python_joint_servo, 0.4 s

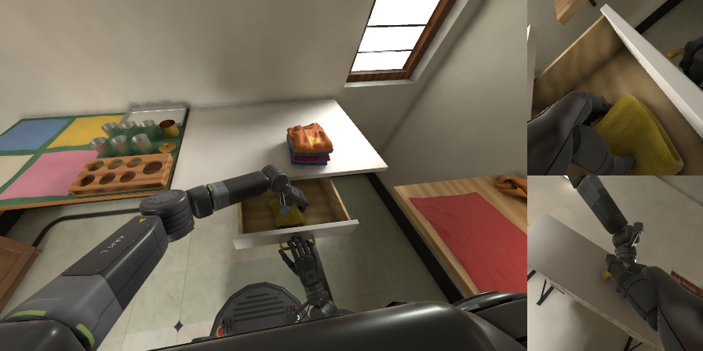R joints -13 32 -54 84 -129 -70 146, 287 -143 711, 92 20 -35, 34 9 94, 0, tips 64 95 80, 23 80 105, 5 84 111, -13 78 106, -33 68 91. L joints 63 -5 -89 61 75 -52 -27, 414 -172 741, 0 13 -99, -1 99 13, 63, tips 16 -13 125, 21 -89 126, 4 -93 126, -12 -91 122, -28 -92 108. Torso joints 295. Base. Head -8 48. Camera 87 -12 1381, 63 -9 -77, -14 -99 0
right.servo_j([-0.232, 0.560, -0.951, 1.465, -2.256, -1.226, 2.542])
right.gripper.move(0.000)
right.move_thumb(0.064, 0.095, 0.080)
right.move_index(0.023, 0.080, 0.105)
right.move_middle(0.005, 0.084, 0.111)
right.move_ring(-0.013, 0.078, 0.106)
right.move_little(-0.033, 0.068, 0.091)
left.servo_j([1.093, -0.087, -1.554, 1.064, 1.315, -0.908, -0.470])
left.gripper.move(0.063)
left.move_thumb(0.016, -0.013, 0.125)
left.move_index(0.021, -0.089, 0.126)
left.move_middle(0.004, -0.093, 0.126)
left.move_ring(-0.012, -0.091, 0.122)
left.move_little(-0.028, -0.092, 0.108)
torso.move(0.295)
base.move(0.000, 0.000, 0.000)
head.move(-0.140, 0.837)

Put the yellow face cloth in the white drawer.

right.servo_j([-0.233, 0.555, -0.951, 1.456, -2.256, -1.238, 2.550])
right.move_middle(0.005, 0.085, 0.111)
right.move_little(-0.034, 0.066, 0.091)
left.servo_j([1.079, -0.086, -1.542, 1.059, 1.322, -0.881, -0.492])
left.gripper.move(0.058)
left.move_thumb(0.016, -0.013, 0.124)
left.move_index(0.021, -0.085, 0.125)
left.move_middle(0.004, -0.089, 0.125)
left.move_ring(-0.012, -0.084, 0.122)
left.move_little(-0.028, -0.087, 0.109)
